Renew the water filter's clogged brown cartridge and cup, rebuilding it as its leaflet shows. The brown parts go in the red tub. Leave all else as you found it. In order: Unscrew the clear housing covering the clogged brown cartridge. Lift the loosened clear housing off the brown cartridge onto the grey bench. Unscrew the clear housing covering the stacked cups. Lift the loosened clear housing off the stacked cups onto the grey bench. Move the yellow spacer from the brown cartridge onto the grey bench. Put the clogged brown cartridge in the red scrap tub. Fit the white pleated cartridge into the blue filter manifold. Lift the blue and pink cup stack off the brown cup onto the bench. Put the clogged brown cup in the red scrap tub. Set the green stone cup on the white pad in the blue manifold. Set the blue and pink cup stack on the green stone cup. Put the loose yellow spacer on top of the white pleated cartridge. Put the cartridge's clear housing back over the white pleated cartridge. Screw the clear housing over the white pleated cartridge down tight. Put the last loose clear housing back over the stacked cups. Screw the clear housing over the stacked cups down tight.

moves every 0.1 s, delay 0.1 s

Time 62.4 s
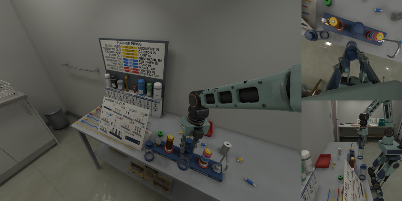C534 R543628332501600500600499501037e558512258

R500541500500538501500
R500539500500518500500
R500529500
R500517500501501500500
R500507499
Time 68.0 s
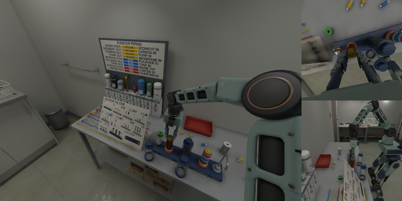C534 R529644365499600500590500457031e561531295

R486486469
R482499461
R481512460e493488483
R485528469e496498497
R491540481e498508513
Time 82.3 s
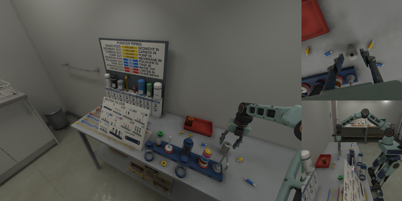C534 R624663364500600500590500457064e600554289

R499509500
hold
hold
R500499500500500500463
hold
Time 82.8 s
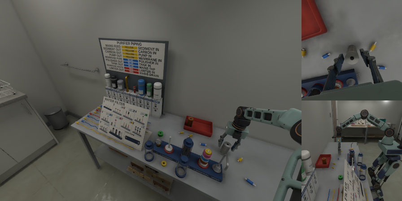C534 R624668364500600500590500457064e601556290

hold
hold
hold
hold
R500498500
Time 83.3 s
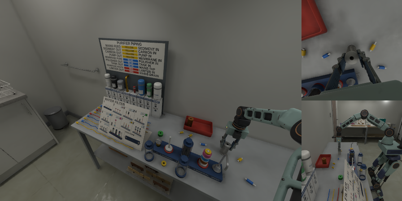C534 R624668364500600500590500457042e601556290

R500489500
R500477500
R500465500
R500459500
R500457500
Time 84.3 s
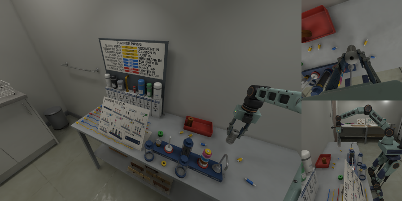C534 R624634364500600500590500457042e595543284

R477462502
R468469503
R459479503
R452487504
R449494505
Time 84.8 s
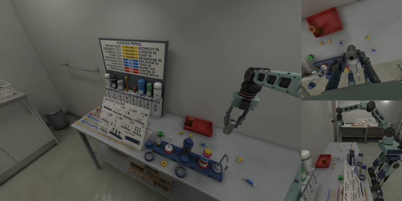C534 R610616365500600500590500457042e586533281

R448498505
R447500505e485492500
R448500504
R449500504
R448500505
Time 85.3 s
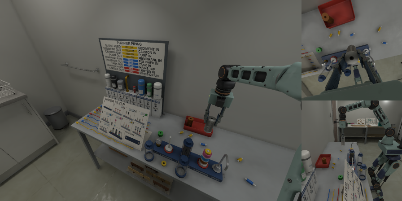C534 R581614368500600500590499457042e576528282

R448499505
R448500504
R448500504501500501500
R448500505
R449500505
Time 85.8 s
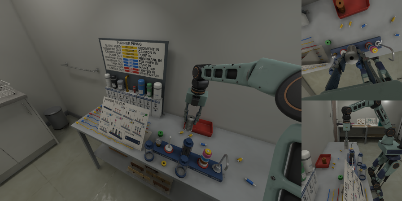C534 R553614370500600500590500457042e566525285

R452502504e487505512
R468508502e493505510
R484512501
R495510501
R499505500
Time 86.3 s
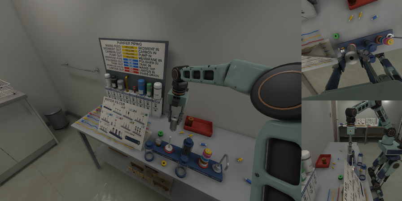C534 R532617372500600500590500457042e559527290

R500501500
R500500500
hold
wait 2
R496503492
R492508485
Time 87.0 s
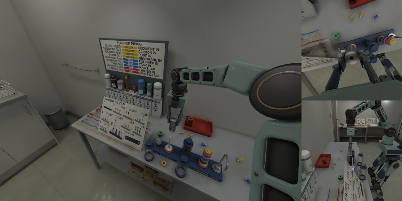C534 R532619371499600500590501457042e559527290

R492514484
R494518489
R497516495
R499511499
R500507500
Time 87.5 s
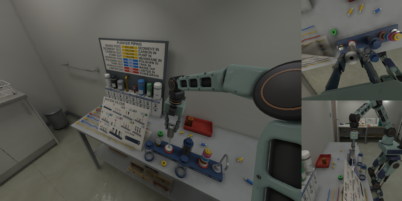C534 R529626366500600500590501457042e558525288

R500506500
hold
hold
hold
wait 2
R500510500
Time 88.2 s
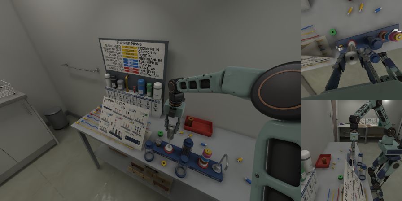C534 R529628366500600500590500457042e559526289

R500520500
R500526501
R500528500
R500529500
R500530501e504512512
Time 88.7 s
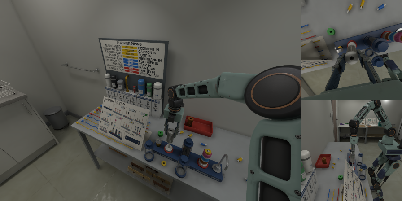C534 R529639365499600500590500457042e559529293

R499529500e504512513
R500526500
R500519500
R499513500
hold
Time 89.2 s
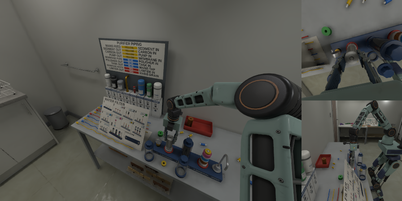C534 R529653365499600500590500457042e560535299

R500501500
hold
hold
R500501501500500500515
hold
hold
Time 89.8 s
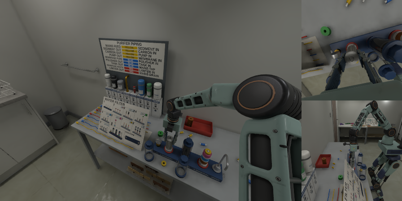C534 R529655366500600500590500457042e560535300

R500500499
hold
R500500500
R500493500
R500481500
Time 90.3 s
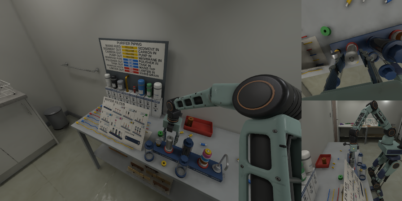C534 R529655365500600500590500457057e560535300

R500467500
R500456500
R507453497500500500505
R520460490
R533473484499500500500e513485473
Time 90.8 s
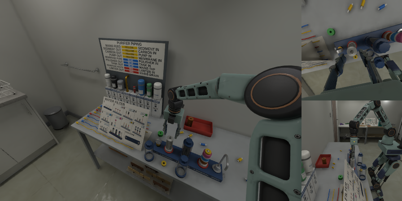C534 R530637365500600501590501457057e560528291

R543488480
R548498478
R549501476
R549501476
R549500477
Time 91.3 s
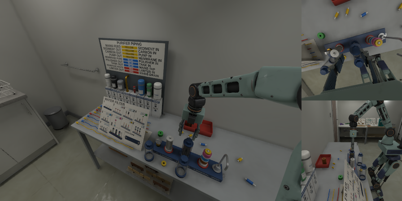C534 R552629354499600500590501457062e566520276

R548503477
R546507478e513498484
R535513483
R520517491
R507516497
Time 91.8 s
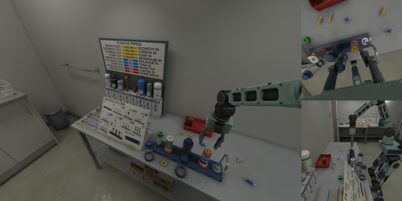C534 R576633343499600500590501457062e572518267

R501509499
R500503499
hold
hold
hold
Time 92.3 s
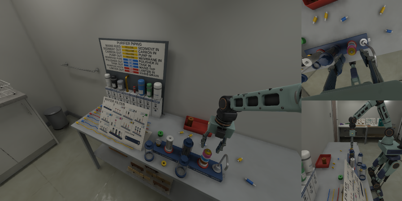C534 R578637342500600500590500457062e574519268

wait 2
R500509500
R500519501
R499529501
R499534500
R500536500
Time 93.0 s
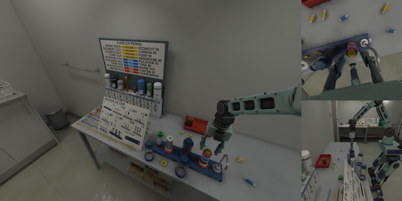C534 R578645342499600500590500457062e576522271

R500534500
R500527500
R500519500
R500510500
hold
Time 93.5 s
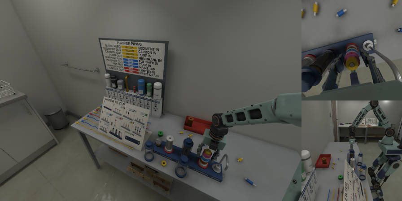C534 R578661342499600500590500457062e580528280

hold
R500499500500500500467
hold
hold
hold
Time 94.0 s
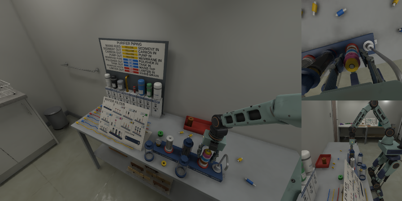C534 R578661342499600500590500457053e580529280

hold
hold
R500499500
R500492500e501497494
R500482500e499493489
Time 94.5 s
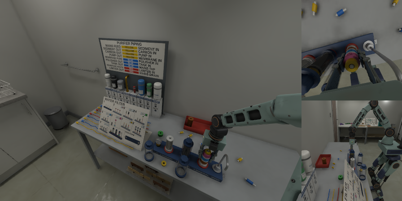C534 R578661342499600500590500457043e580529280

R500472500
R500465500
R499460499
R498461497
R492475487
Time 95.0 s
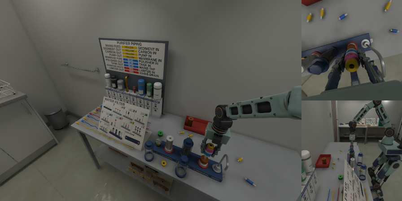C534 R578646342500600500590500457043e576522272

R487493475
R484513470
R484528470
R485537472
R487540475e507506510
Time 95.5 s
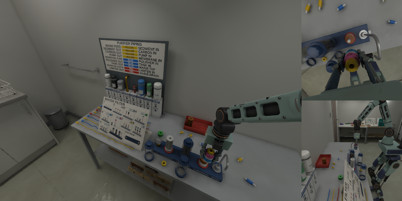C534 R572646329500600500590500457043e569516264

R490544481e512512520
R494545489e511517529
R497545495e509520534
R499541498e505521534
R500533499e502518528
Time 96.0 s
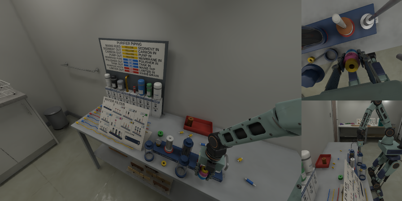C534 R567670321499600500590501457043e574524277

R500524500e499514522
R500516500e498509515
R500510501e497506509
Re498503504
hold
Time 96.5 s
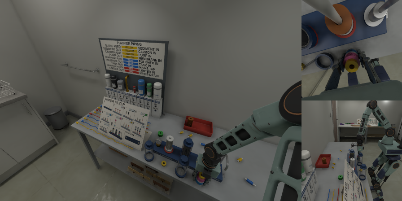C534 R567682320499600500590500456043e575531288

hold
hold
R500501500500500500515
hold
hold
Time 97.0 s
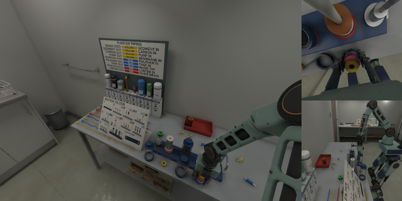C534 R567682321499600500590501456045e575531288

hold
hold
hold
R500493500
R500481500
R500467500
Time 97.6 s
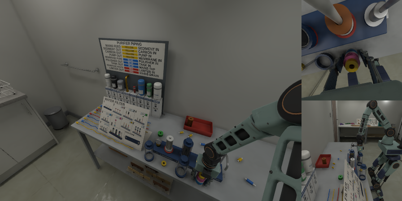C534 R567681320499600500590500457058e575530287

R500455499
R500448500500500500500
R501446502501501499500
R505449510505505497506e476478460
R510454522511511494500e470481466
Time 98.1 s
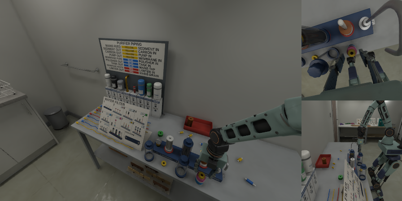C534 R567657321501600501590500456058e569517267

R516463531516516491500
R518473536518518488500
R516481533516516487500
R511487525512512490500
R507491516508507493500
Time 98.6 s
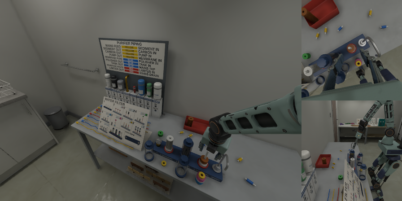C534 R575639336522594524575500433064e554511257

R504496507504503497500
R502499502501501499500
hold
hold
R499500500
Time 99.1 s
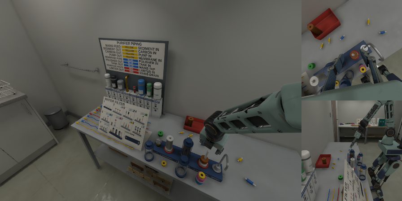C534 R577637341530591529570500428064e552511258

hold
hold
hold
R501511500
R500524500
R500535501
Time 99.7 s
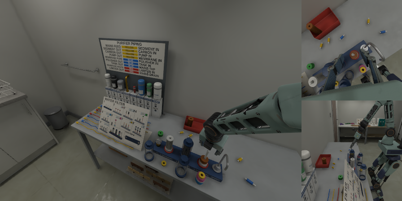C534 R577640341530591529570500428064e553511260

R500540501
R500542500501500500500e508516537
R499541500e507518537
R499534500
R499524500
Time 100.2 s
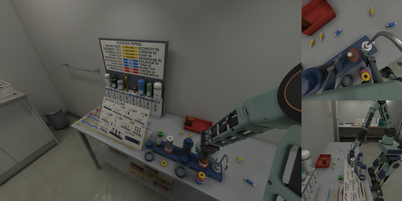C534 R577662341530591529570500428064e558519278

R500512500
hold
R500500500
R500500500500500500464
hold
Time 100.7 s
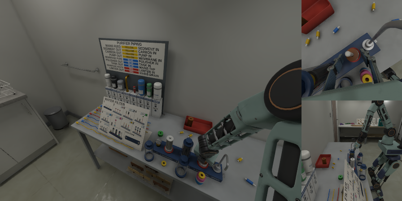C534 R577666341530591530570500428064e560523284

hold
hold
hold
hold
R499498501
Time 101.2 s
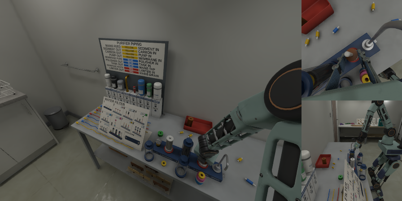C534 R577666341530591529570500428042e560523284

R499487501
R499474501
R499463501
R499457501
R499454500500500500500
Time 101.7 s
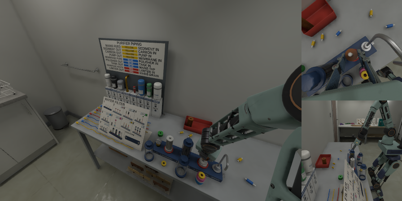C534 R577654341530591529570500428042e556517275

R499454501
R499453501
R499454501
R502455505500499500500
R505459514500498500500
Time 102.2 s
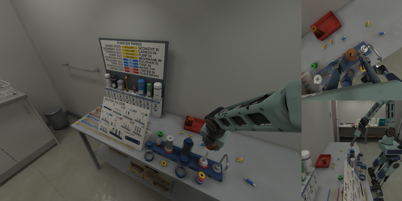C534 R577630341530591530570500428042e549510255

R511474530499495500500
R516489545500493500500
R519498551500492500500
R518500551501491500500e532516534
R518499552501491499500
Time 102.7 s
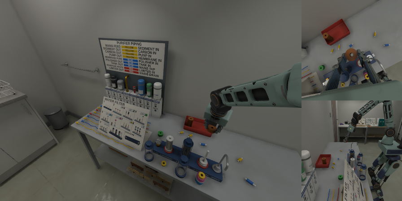C534 R584620361526591532578500437042e555512261

R519500552501492499500
R517500552501492499500
R518500551502491499500
R518503551502491500500
R517509548501492500500
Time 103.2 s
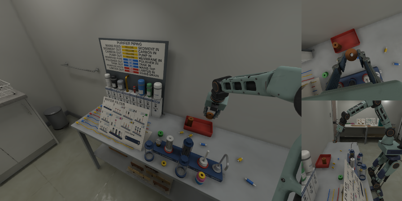C534 R594620390521591536587500450042e571524280

R511526534501495499500
R506543518502497499500e511523520
R502551506e509518514
R500551501
R499542500
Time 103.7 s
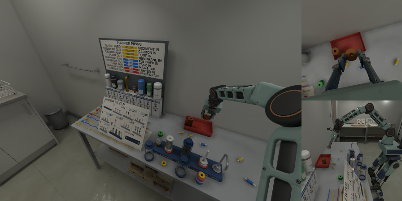C534 R598639402518591538590500457042e579539295

R499529499
R500513499
R499504499
R500500499
hold
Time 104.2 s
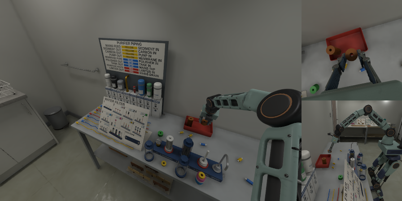C534 R598650402518591538590500456042e579544299

hold
hold
R506502511
R512506522
R516518530
R516529530
